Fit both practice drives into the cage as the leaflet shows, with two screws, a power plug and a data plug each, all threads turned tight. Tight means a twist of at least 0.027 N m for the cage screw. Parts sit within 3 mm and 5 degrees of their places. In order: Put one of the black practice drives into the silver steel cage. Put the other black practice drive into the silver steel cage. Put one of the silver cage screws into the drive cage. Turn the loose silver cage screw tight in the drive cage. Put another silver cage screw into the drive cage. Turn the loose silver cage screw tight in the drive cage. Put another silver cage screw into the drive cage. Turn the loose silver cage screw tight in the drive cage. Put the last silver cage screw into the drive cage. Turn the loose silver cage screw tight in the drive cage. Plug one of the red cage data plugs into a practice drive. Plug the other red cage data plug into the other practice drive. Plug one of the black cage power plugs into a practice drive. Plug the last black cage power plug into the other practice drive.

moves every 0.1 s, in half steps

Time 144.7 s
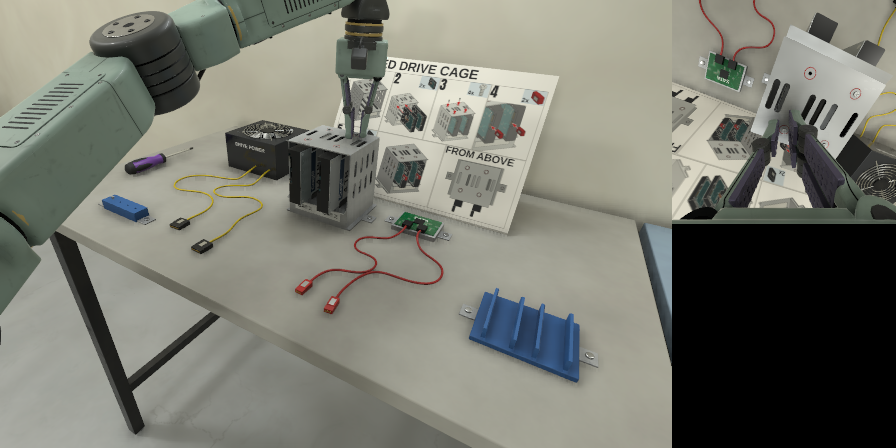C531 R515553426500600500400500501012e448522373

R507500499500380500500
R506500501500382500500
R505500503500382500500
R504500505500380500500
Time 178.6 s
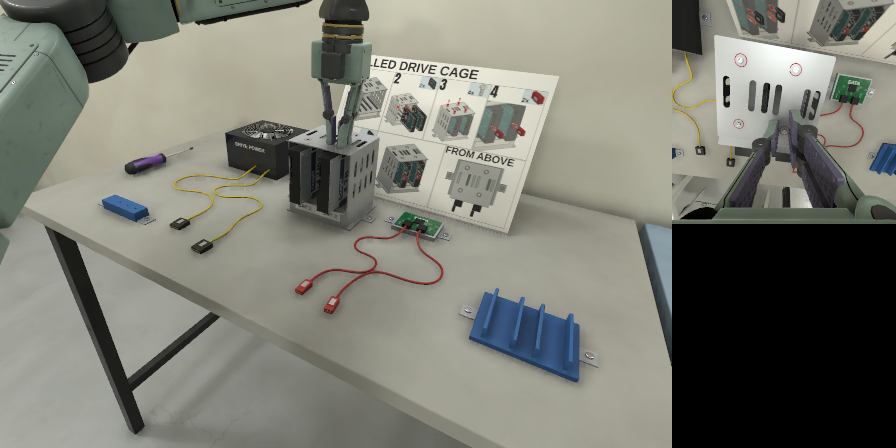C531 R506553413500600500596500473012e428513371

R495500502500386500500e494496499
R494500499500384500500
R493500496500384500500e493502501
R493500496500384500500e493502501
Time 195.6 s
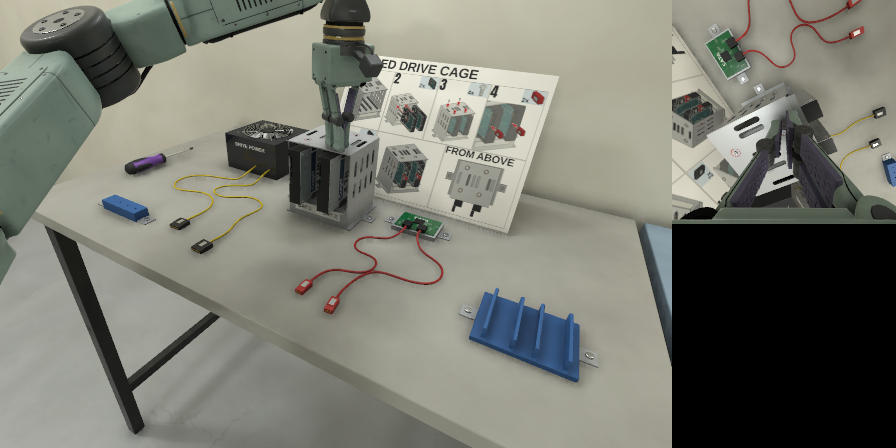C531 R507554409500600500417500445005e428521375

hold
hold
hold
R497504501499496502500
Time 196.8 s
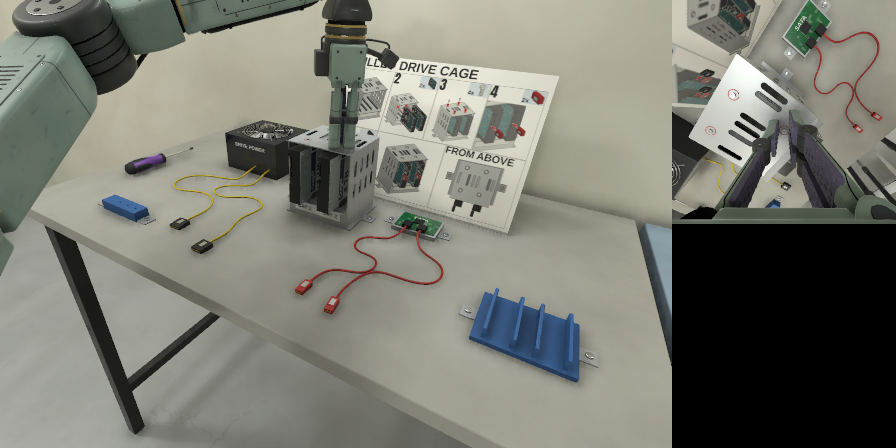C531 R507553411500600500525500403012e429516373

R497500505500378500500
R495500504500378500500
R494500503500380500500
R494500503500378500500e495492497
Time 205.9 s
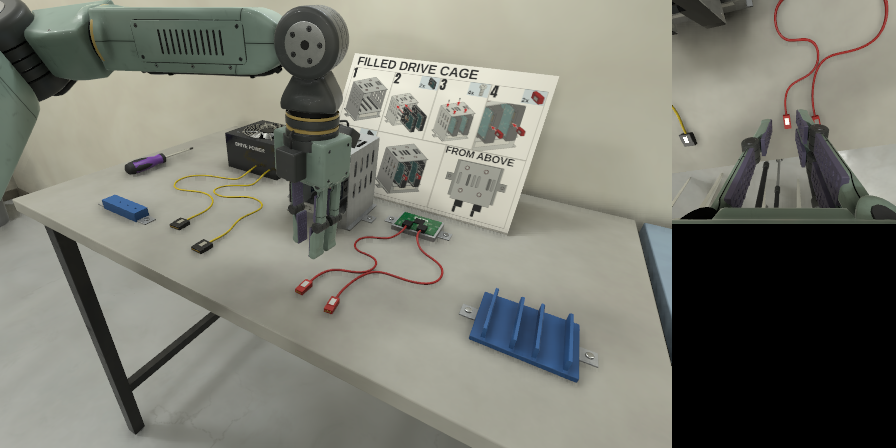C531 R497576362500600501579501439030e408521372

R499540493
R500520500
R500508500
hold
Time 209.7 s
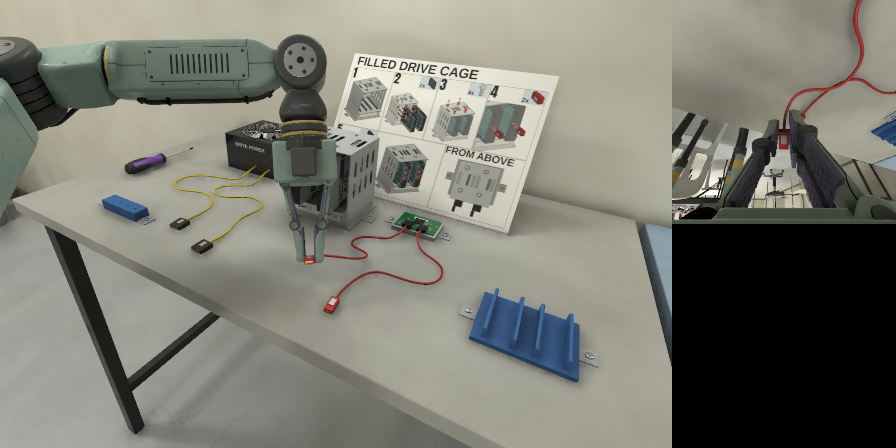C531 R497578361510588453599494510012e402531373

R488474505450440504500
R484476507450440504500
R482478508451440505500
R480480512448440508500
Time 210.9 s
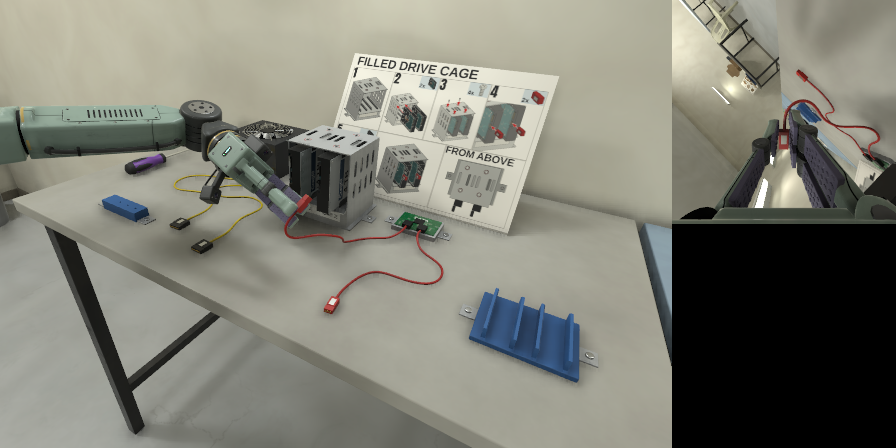C531 R489568373571523433531575558012e373547360

R495500543436470522500
R494502545433470522500
R494504545433470522500e490486490
R499506543441474520500e498464495
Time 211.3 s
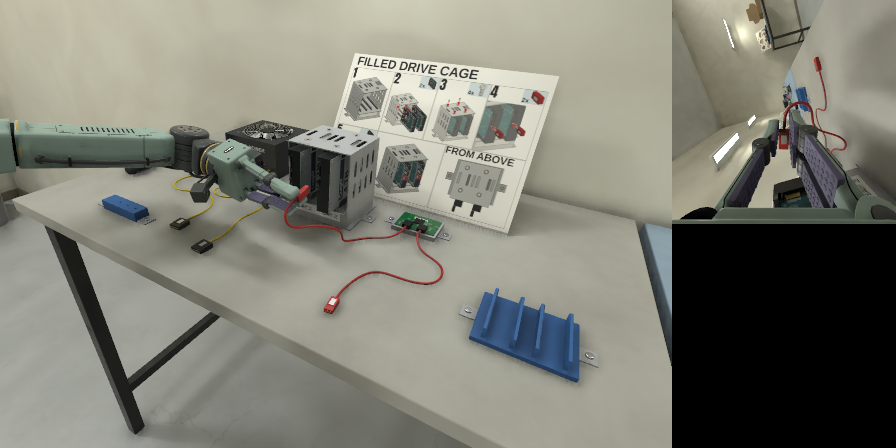C531 R487569382582505443508598520012e371547358

R505508544455480516500e513454505
R514510542475488509500e522474514
R517510539e527498522
R516508529497498501500
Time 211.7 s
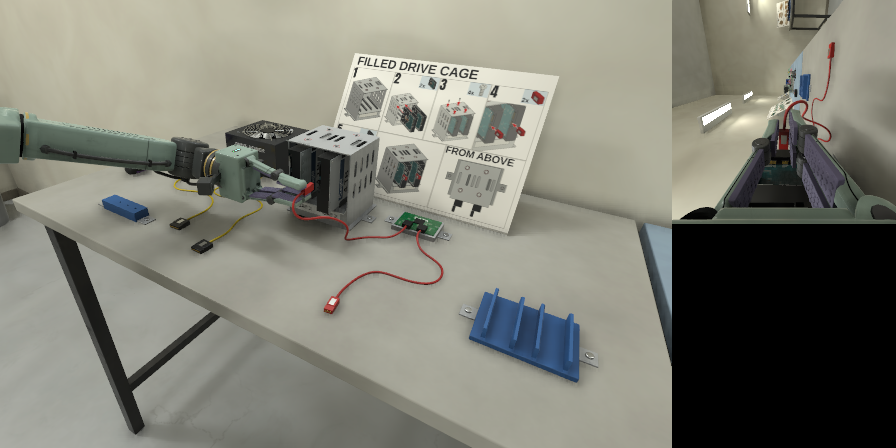C531 R490570391587500450499600499012e375541361

R511504517
R505500507
hold
R499500502
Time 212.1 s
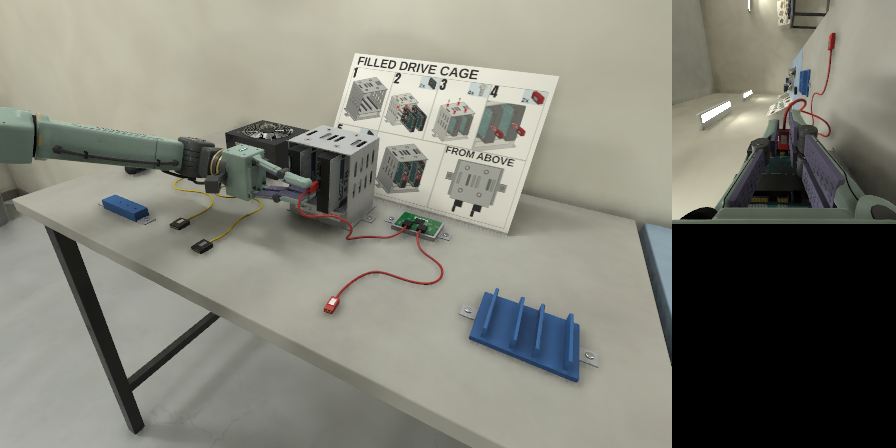C531 R491571393587500451499600498012e377542363

hold
hold
hold
R503500504499500502500
R505500507498502504500
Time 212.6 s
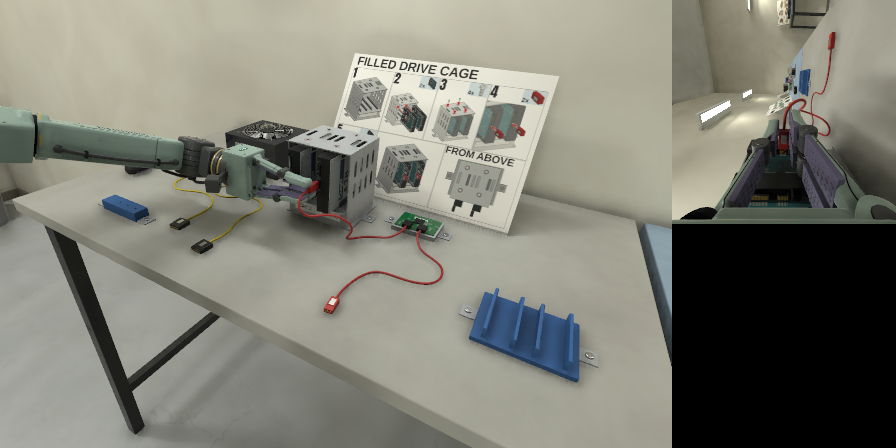C531 R491571394587501451498600498012e377542363

R506500510
R508500511
R505500512
R504500509
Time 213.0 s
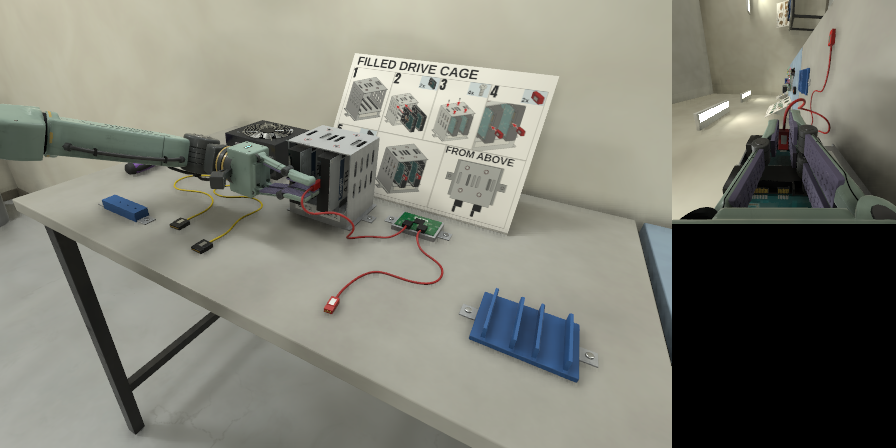C531 R492571396586501450498600498012e380542365

hold
R503502506
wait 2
R501500503
R498500499
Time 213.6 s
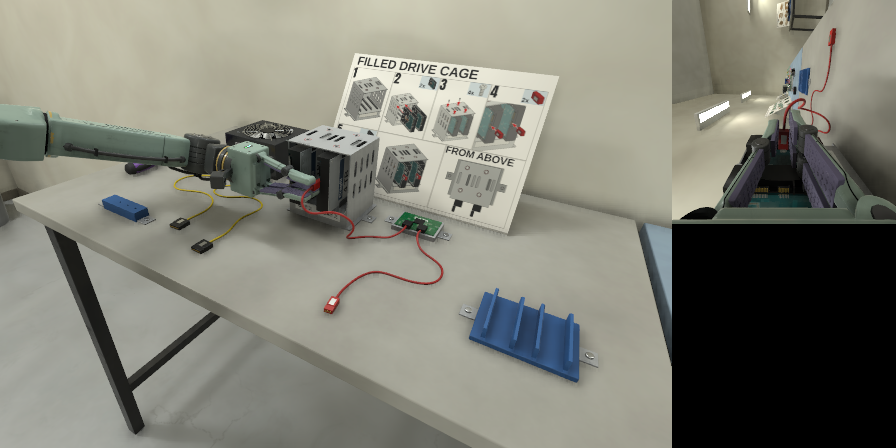C531 R492571396586501450498600498012e380542365

R498500495
R495500493
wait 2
R498500495
hold
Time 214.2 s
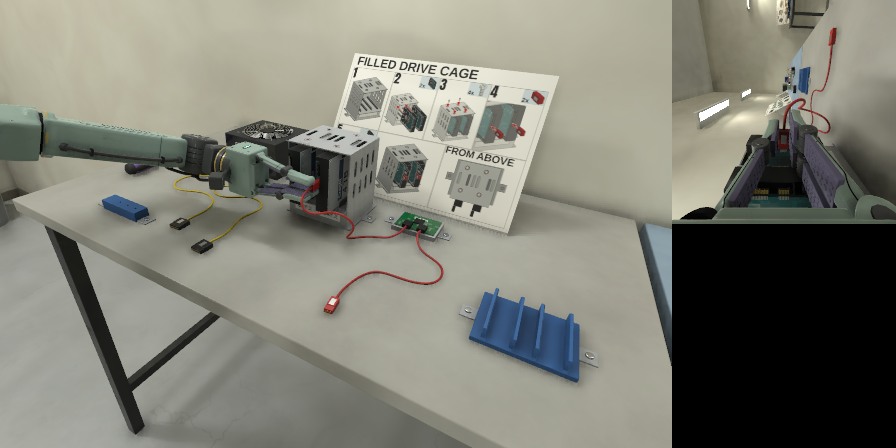C531 R492571396587501451498600498012e379542364

hold
R499500497
R500500500
R503500504
R504500505
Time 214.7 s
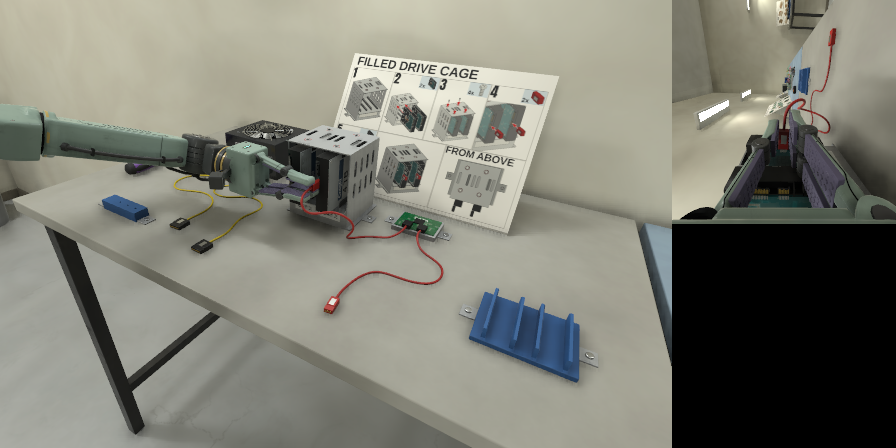C531 R492571396587501450497600498012e379542364

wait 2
R501500503
hold
R501500503500500500510
hold
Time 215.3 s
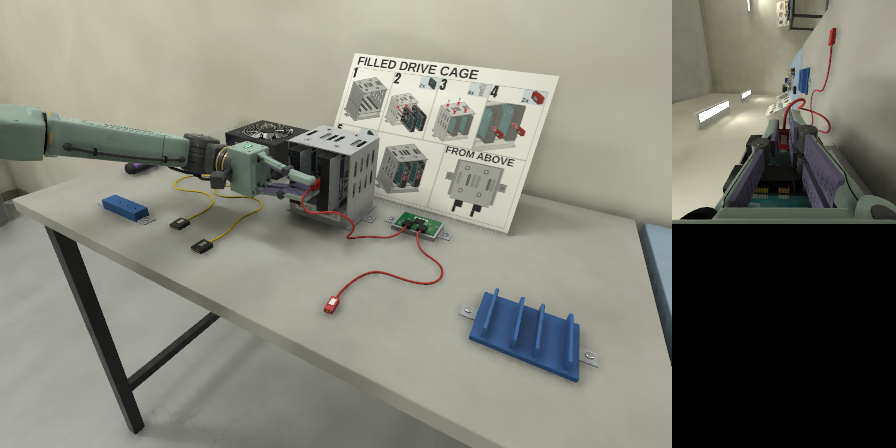C531 R493571396587501450497600498013e380542365

hold
hold
hold
hold
R490500501
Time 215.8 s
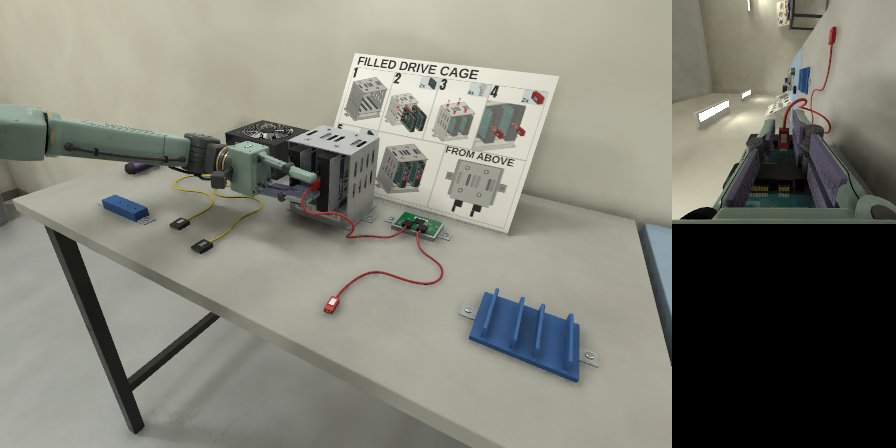C531 R493571396587501450497600498022e380542365

R478498502
R464490487
R457482467505502498500
R467480452528508490500
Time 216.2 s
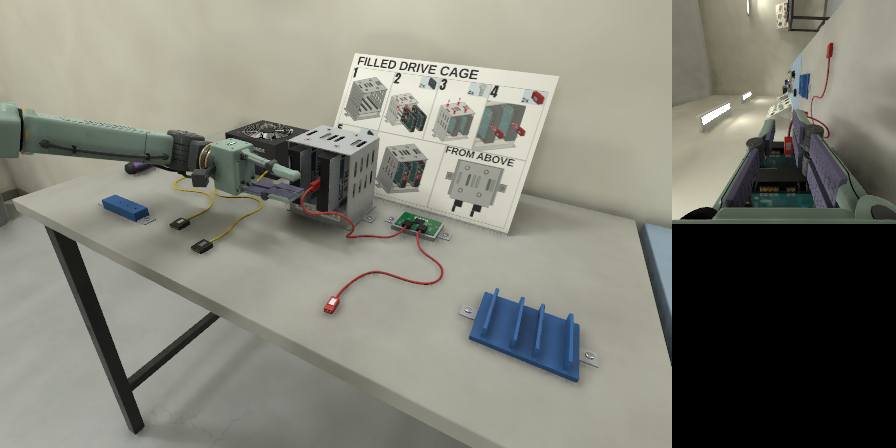C531 R485568392586502449498600501022e375540361

R486484451553514483500
R503488454572520478500
R511490456581524474500
R512492457585526474500
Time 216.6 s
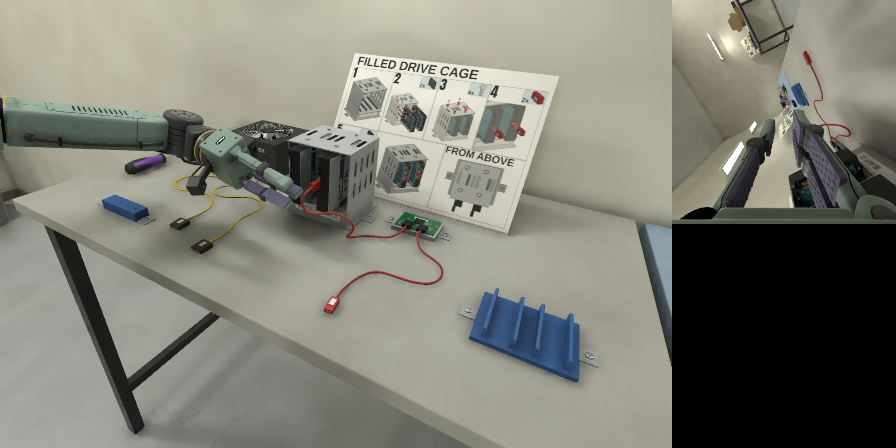C531 R486566382580516442518585550022e372539358

R512494457586526472500
R513494459585524474500
R515494460583526473500
R515496460580530475500
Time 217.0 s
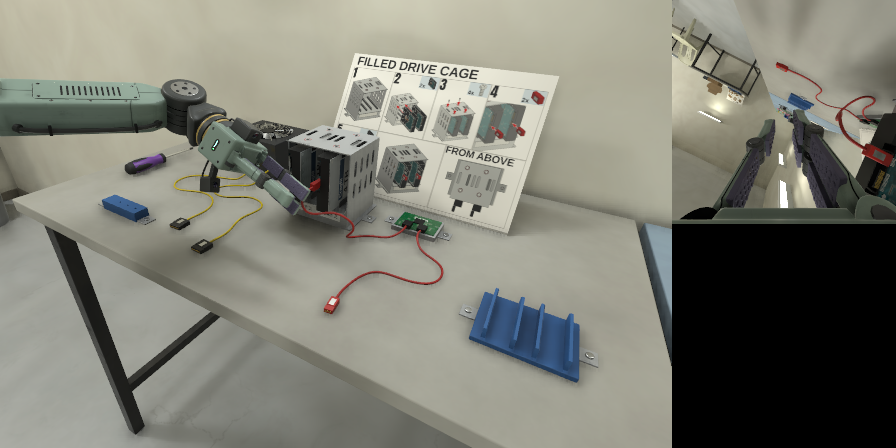C531 R489565374574537444543537582022e370537356

R518498460581536478500
R521502461576542482500
R523506462569546490500
R526512464567552498500
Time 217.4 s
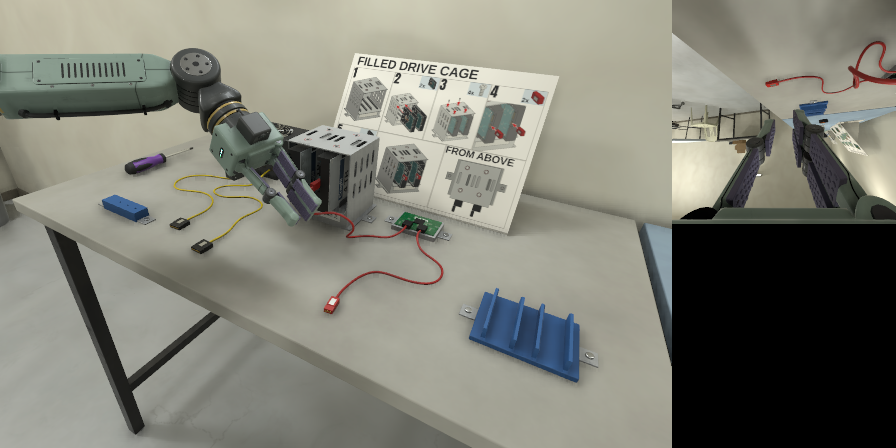C531 R493566366562559448570488571022e372533357

R525514466565556506500
R529518468564562512500
R531520469561566518500e592444537
R534522471561568522500e603470545
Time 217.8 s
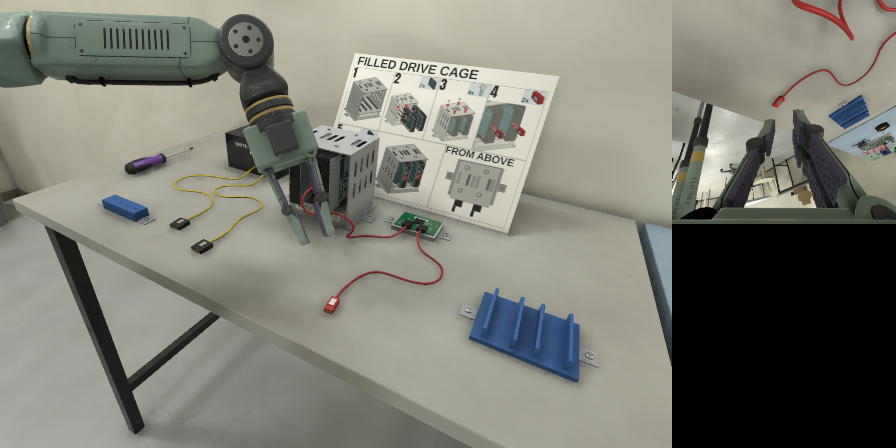C531 R499570359533585459594474522022e387522364

R533522473560568524500e611490547
R532522474559566526500e616498543
R532524474557564525500e617504537
R529528480547552519500e597500523
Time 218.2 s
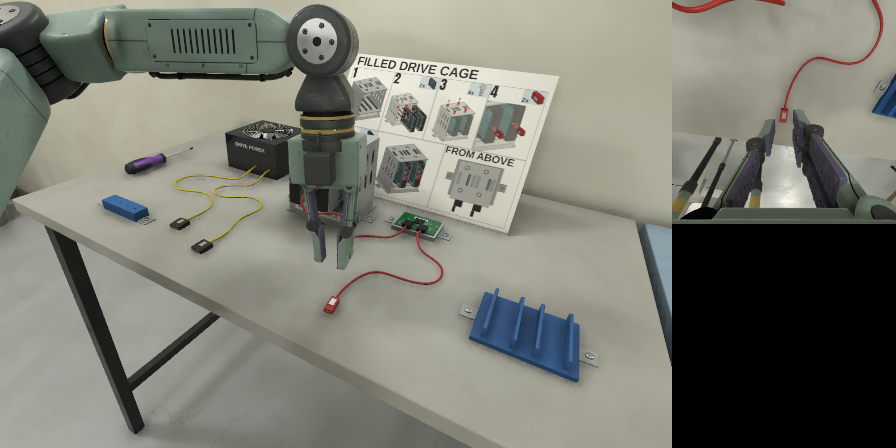C531 R506574354505599489595492469022e411521373

R518534487532536513500e566494509
R507534495517518507500e532496504
R502530496
R501520498
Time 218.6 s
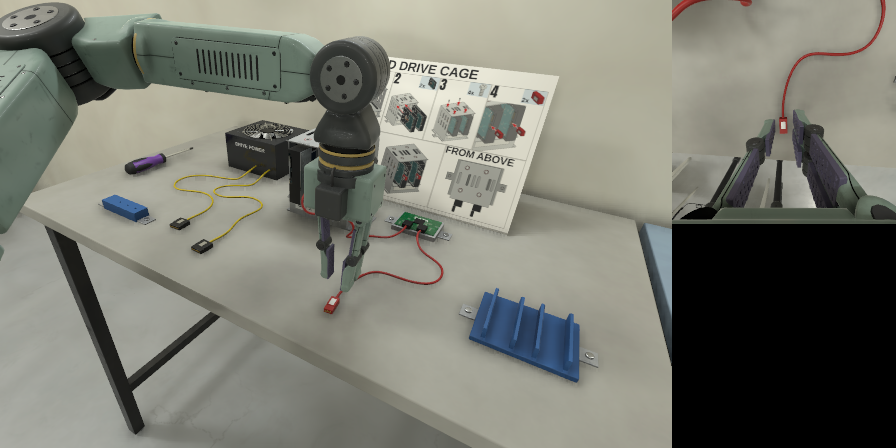C531 R508581353500600500591500458022e420521374

hold
hold
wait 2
R499512502500498500500
R497524501500496500500
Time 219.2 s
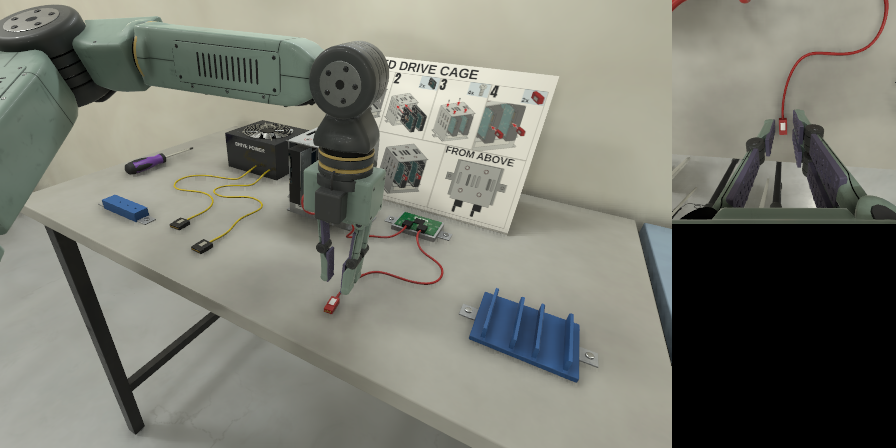C531 R508582353500600500591500458022e420522375

R497534501500496500500
R497536501
R500532500500498500500
R500522500
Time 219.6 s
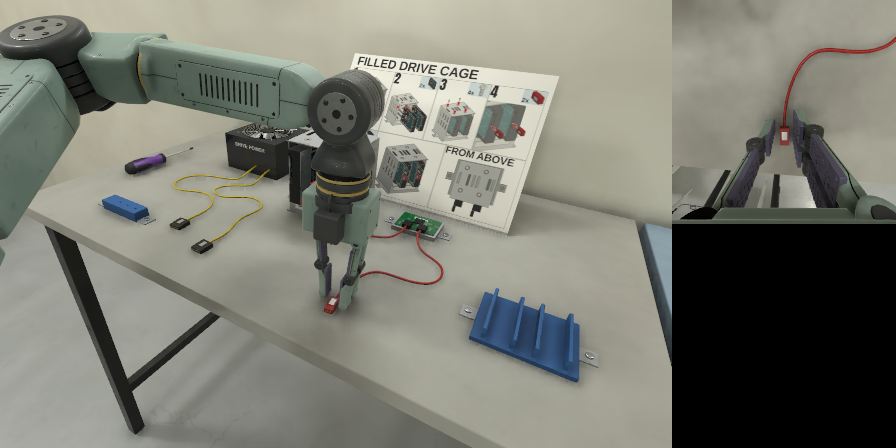C531 R507589353500600500592500460022e420524375

R500512500
hold
R500502500500500500503
R500502500500500500503
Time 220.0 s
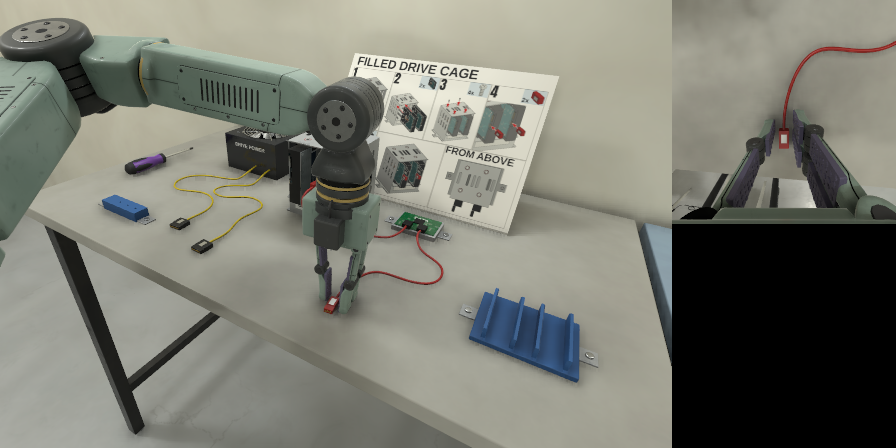C531 R507590353500600500592500461023e420525376

hold
hold
R499502502500500500490
R499502502500500500490
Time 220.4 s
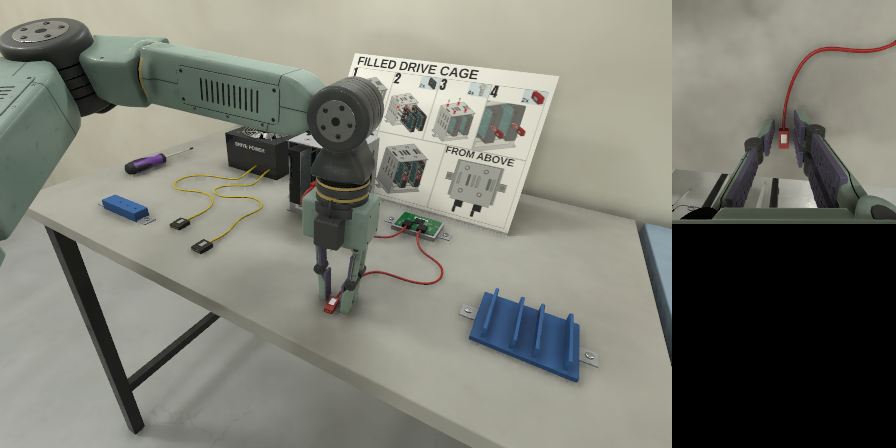C531 R507590353500600500592500461023e420525376

R500504500500500500490
R500502500500500500488
hold
R500502500
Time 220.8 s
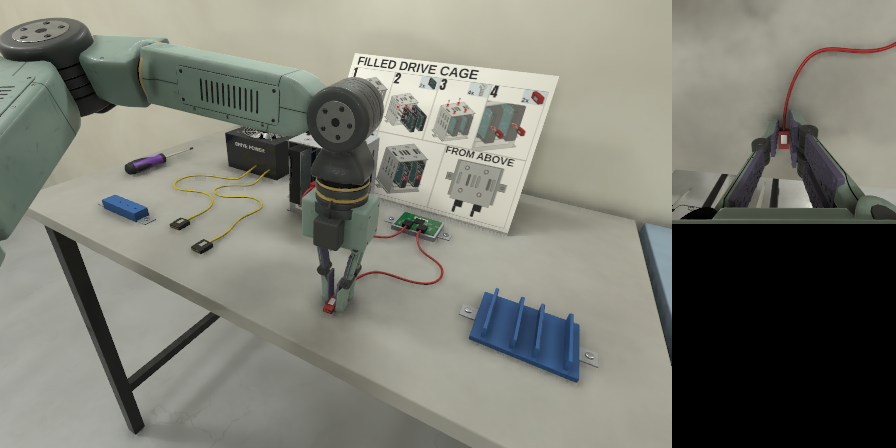C531 R507590353500600500592500461013e420525376

hold
hold
R500498500
R500492500
R500484500
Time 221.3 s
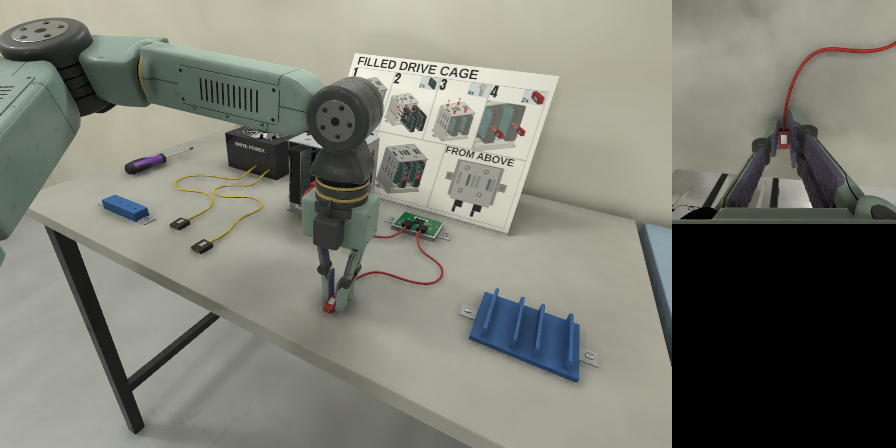C531 R507590353500600500592500461012e419524375

R500482500
R500486500
hold
hold
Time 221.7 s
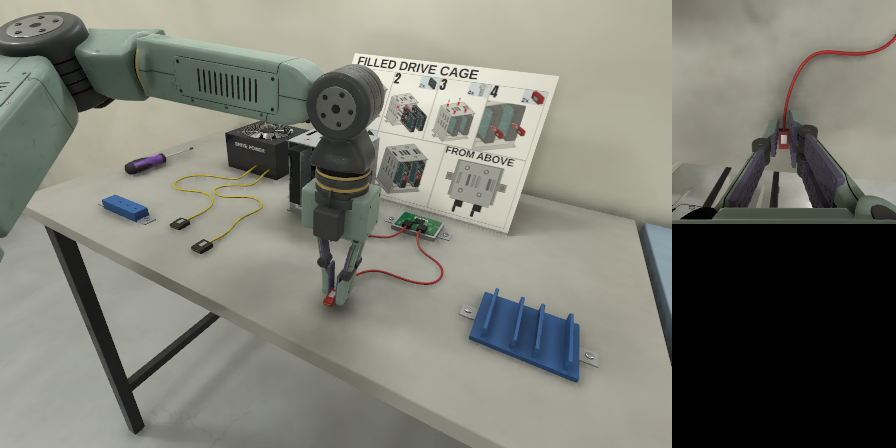C531 R507587353500600500592500461012e419523375

hold
R501488498491492500500
R501476498481480501500
R496460503467464502500
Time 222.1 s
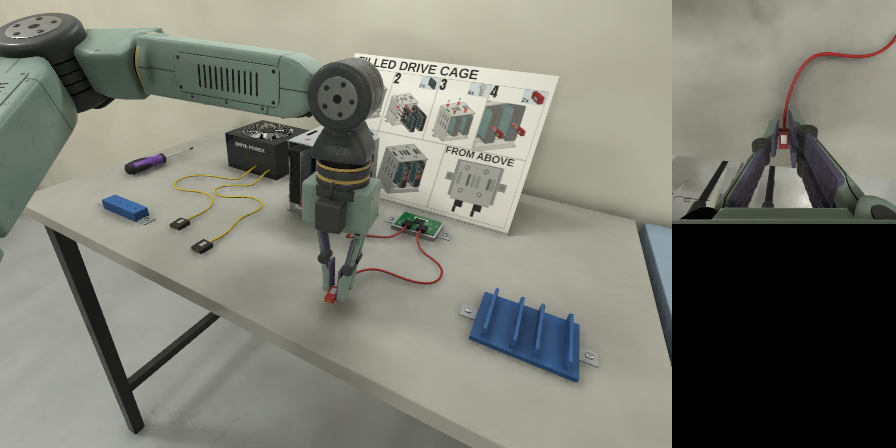C531 R507585353500600494594498467012e419524375

R488450505455450503500
R473454515449442502500
R458466523447440501500
R449478531447438501500e410556489
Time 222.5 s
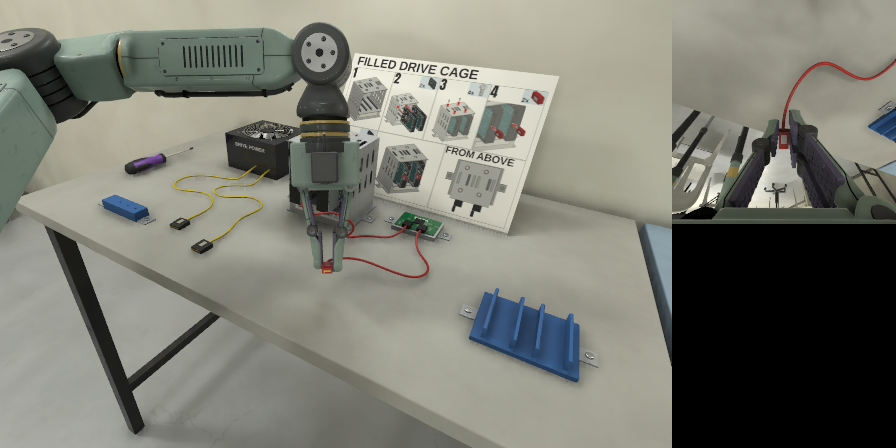C531 R502576356508592462600494507012e407529374

R445484534446440502500e411558483
R441484536444440501500
R443484537446440502500
R445484538446440502500
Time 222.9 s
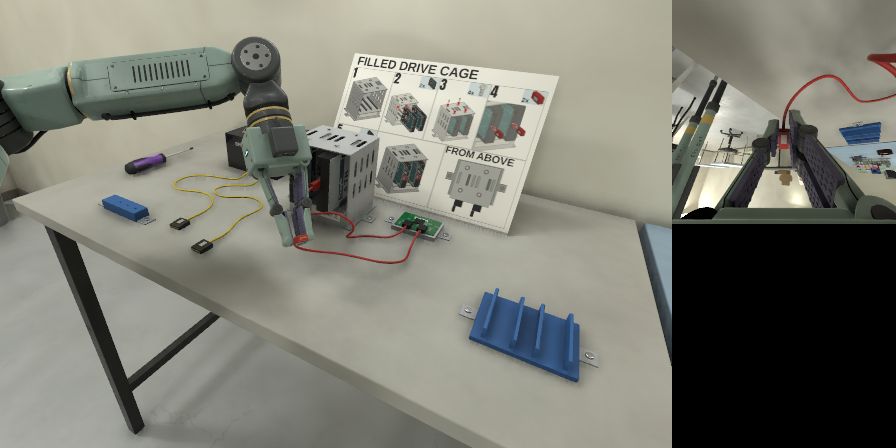C531 R490572363530572438587506549012e388540369

R448486537447442505500
R452486538445446509500
R460488540444450510500
R466492541440452513500
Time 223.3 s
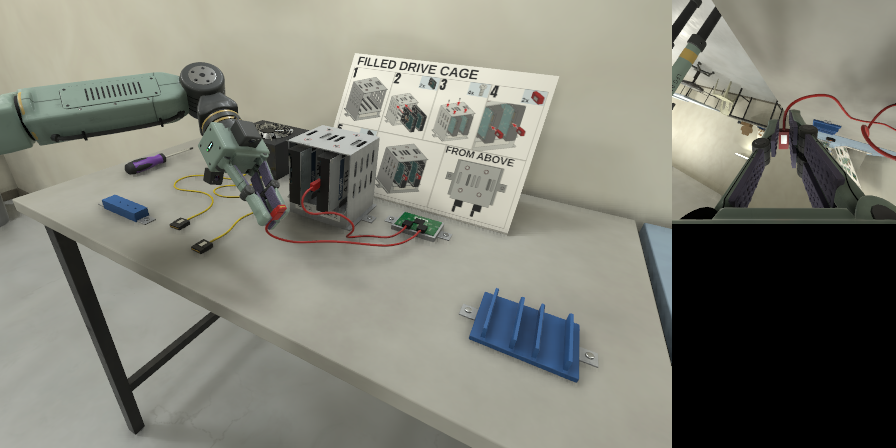C531 R481569371554548431561535571012e374547361

R471494544438454516500
R479496543437460520500
R485500544433464522500
R490502543433466522500
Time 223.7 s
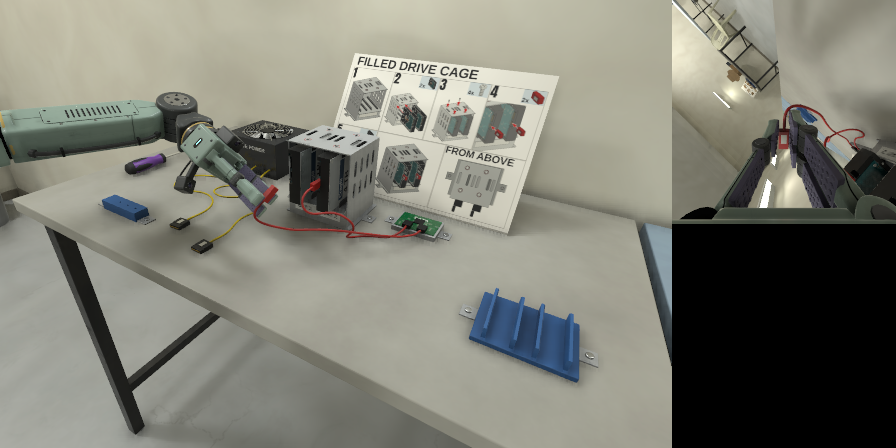C531 R476568380570525433532573560012e369550357

R494502545432468524500
R493502546430468523500
R496504545433470522500e491490491
R498506545439474519500e501464498
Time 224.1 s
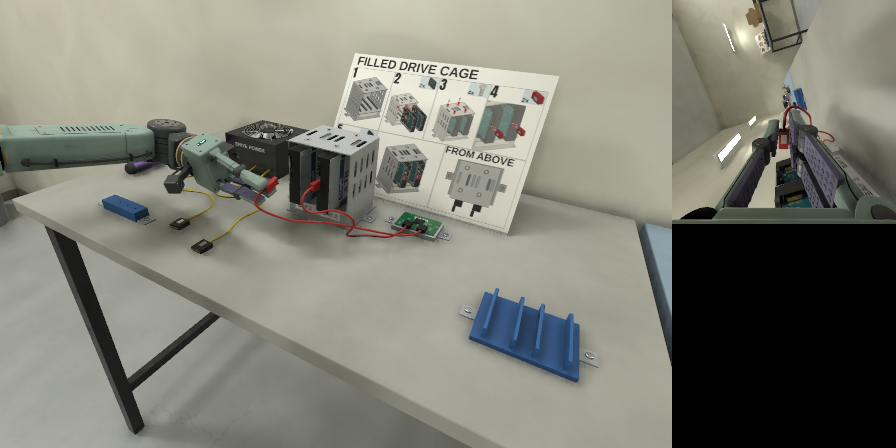C531 R475569389581506442508597522012e368550356

R503506545449478518500e512448507
R511508542471488511500e526458519
R517512539e536474526
R519508531e532490525
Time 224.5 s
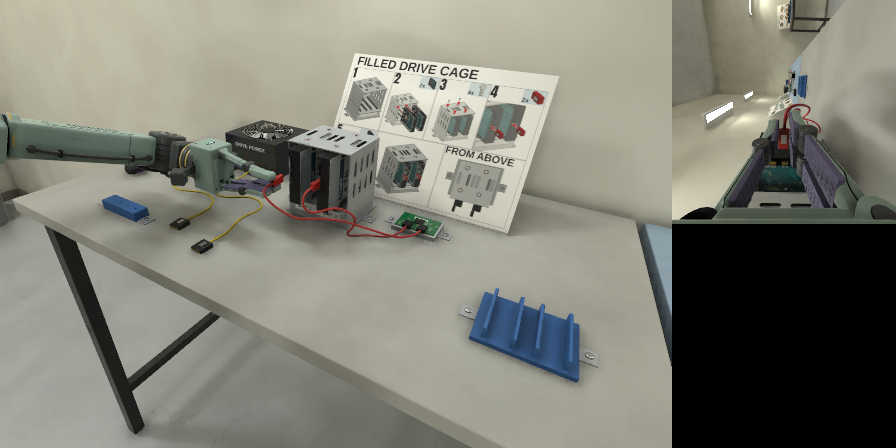C531 R476570398587500450499600498012e373542359

R514504521500498500500e519498515
R506500510
hold
hold
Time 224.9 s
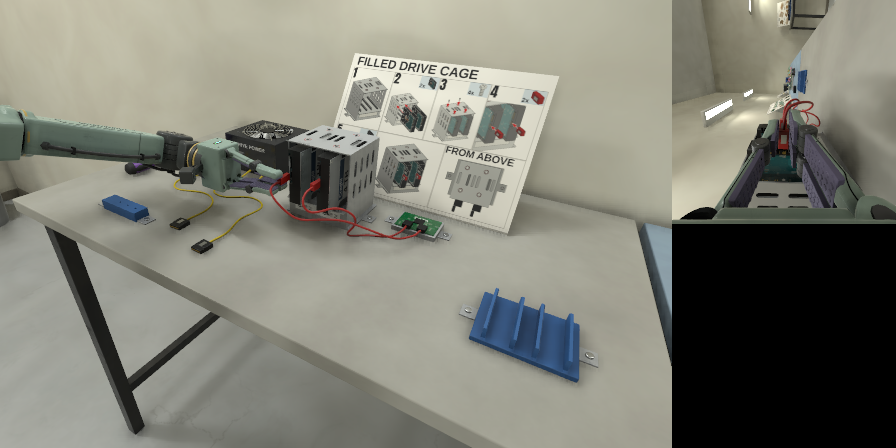C531 R478571401587500451499600498012e375541361

hold
hold
R502500505500502500500
R502500508497502501500
R506500510
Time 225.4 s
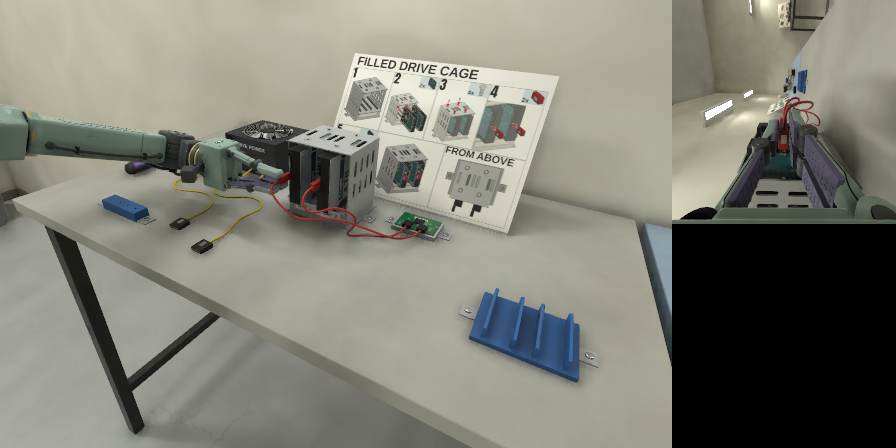C531 R478571402587500450498600497012e376542362

R506500510
R506498510
R504500509
R503500506
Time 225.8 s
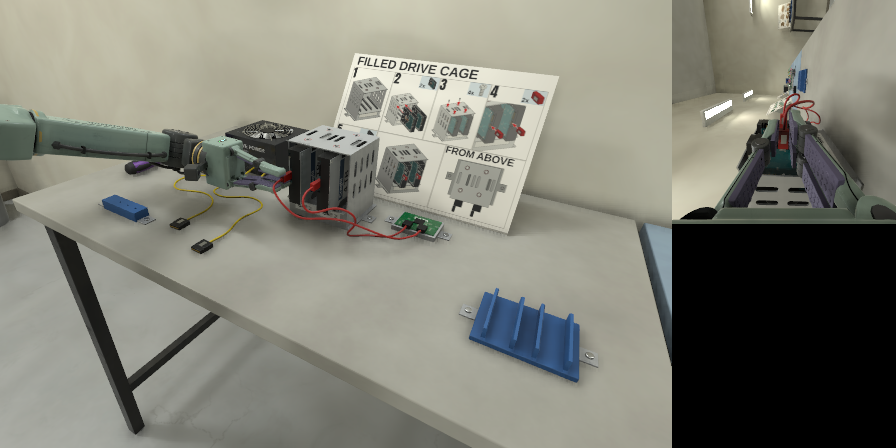C531 R479571404586500449498600497012e378542363

hold
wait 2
R501500503
R498500499
R496500495
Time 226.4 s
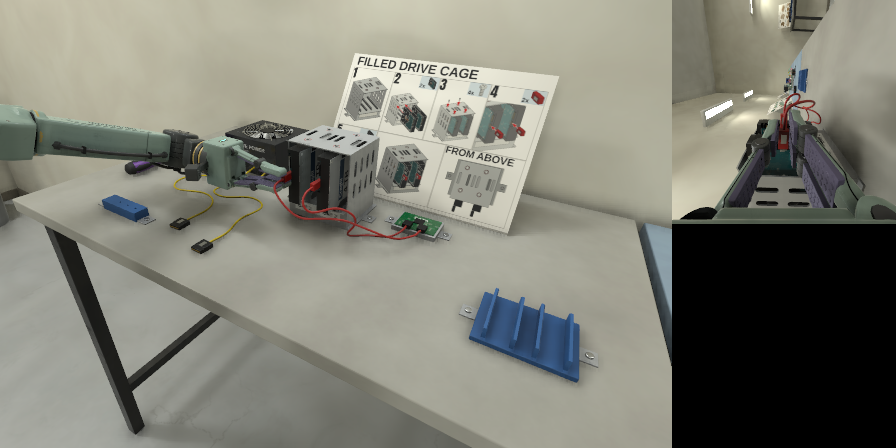C531 R479571404587500450498600497012e378542363

R495500493
hold
R496500495
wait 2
R496500498
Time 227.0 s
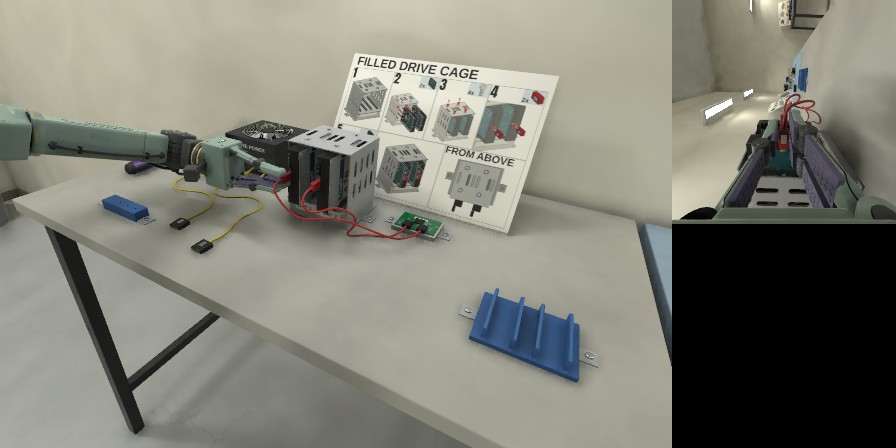C531 R479571403587500451498600497012e377542363

R499500502
R501500503
R502500505
hold
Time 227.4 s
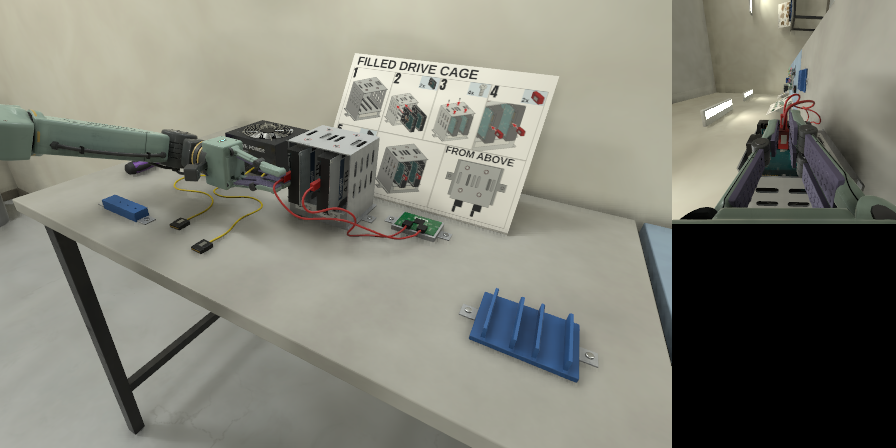C531 R479571403587500450498600497012e378542363

hold
hold
R501500503500500500510
hold
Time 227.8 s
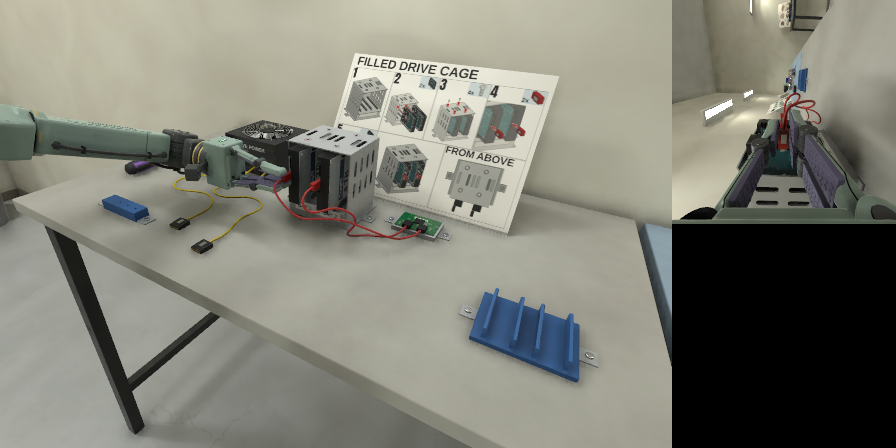C531 R479571404587500450498600497014e378542363

hold
hold
hold
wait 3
R487500502
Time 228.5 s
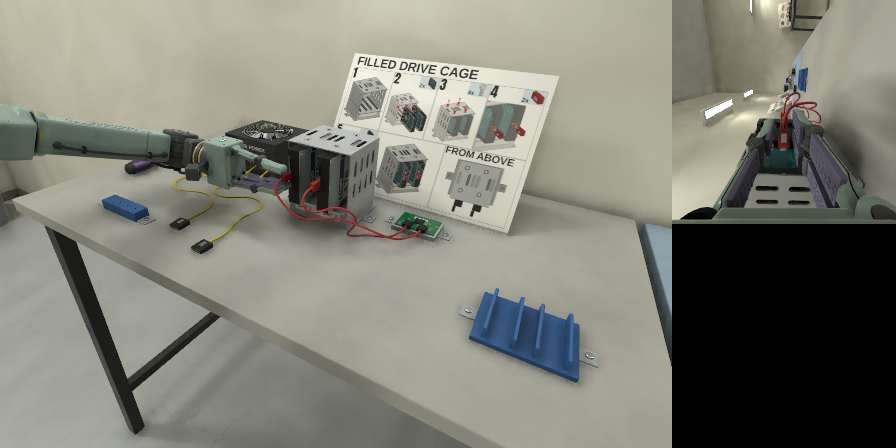C531 R479571404587500450498600497022e378542364

R474498502
R458486486
R452472467505500498500
R463452459525496491500
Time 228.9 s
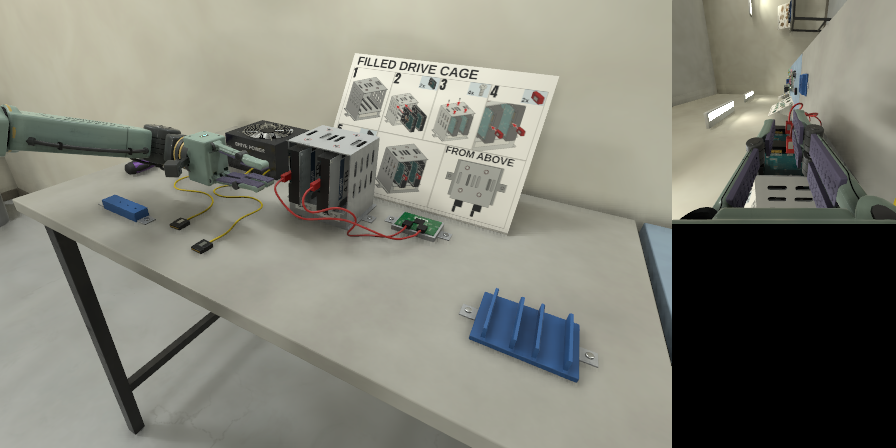C531 R471567400587501450499600500022e373540359

R483434461549490481500
R511420467575486471500
R529410472595482463500
R540408477604480461500
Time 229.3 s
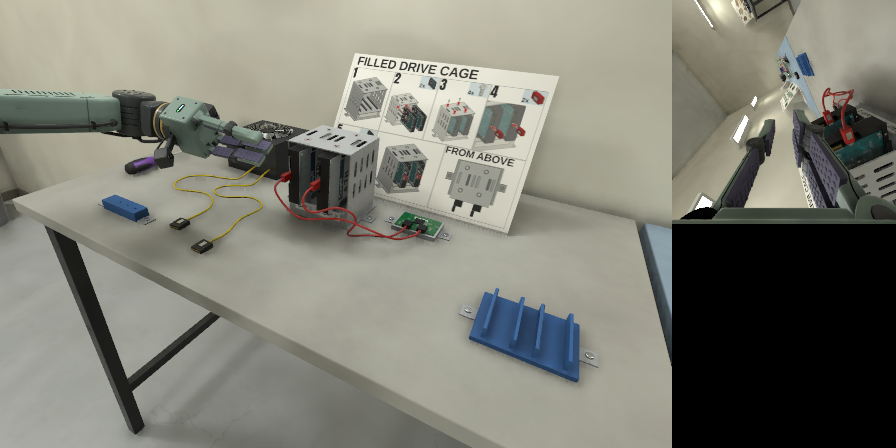C531 R474550393593506463517582555022e362535347

R547408480605478459500
R552414485602480460500
R557414488605480459500
R562418491605478459500
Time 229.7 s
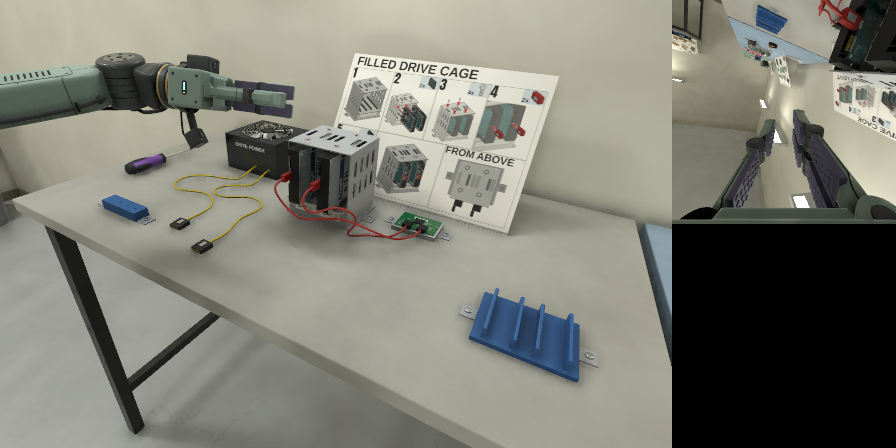C531 R485532390598501480520517597022e357543343

R571420491605478459500
R572424494602478460500
R572426494599480461500
R565434494588482464500
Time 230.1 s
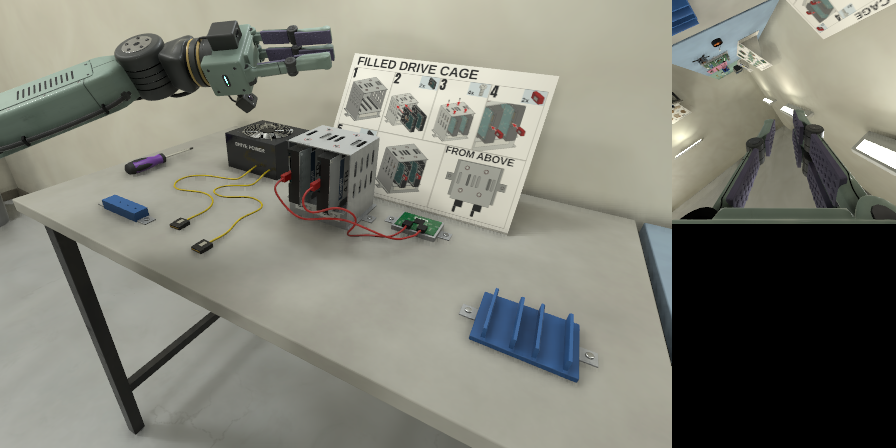C531 R500516388598485489501445583022e364557352

R553448495574486470500
R538464498551488478500
R525476500531492485500
R512490500515496494500
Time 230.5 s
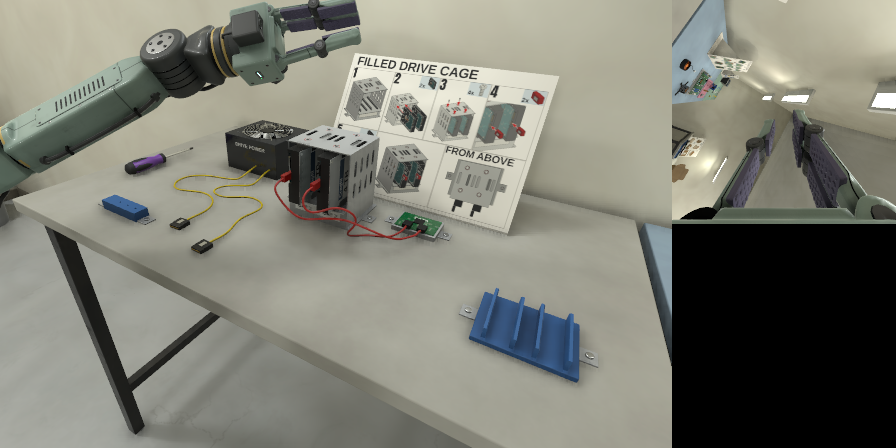C531 R507509388596475489487421560022e374565360

hold
hold
R499484531504482493518
R493464567509462484500
